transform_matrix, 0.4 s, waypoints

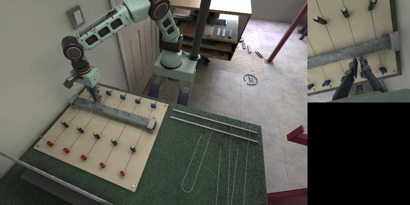R 519 -250 69, 0 0 -100, 1 -100 0, 11. Base. Camera 873 201 644, -58 -23 -78, -35 94 -2
matrix: 1.000 0.008 0.000 0.519 0.008 -1.000 -0.003 -0.250 0.000 0.003 -1.000 0.069; gripper: 0.011
base: 0.000 0.000 0.000

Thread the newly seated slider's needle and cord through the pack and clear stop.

matrix: 1.000 0.009 0.025 0.559 0.009 -1.000 -0.004 -0.248 0.025 0.004 -1.000 0.092
